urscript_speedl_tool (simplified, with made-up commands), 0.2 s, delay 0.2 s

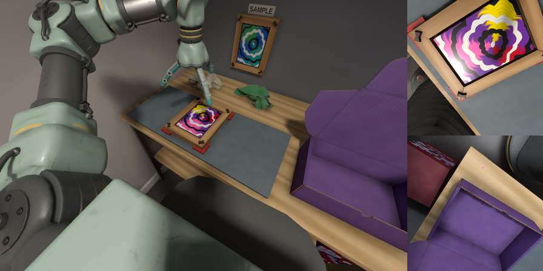R 494 197 -10, 0 100 0, -88 0 48, 142, tips 0 -82 147, 71 41 147, -71 41 147. L -32 288 453, 1 100 1, 55 -1 83, 142, tips 0 108 127, 94 -54 130, -95 -55 129. Base. Head 29 50. Camera 490, 0 77 64, 100 0 0

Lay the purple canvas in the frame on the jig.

halt
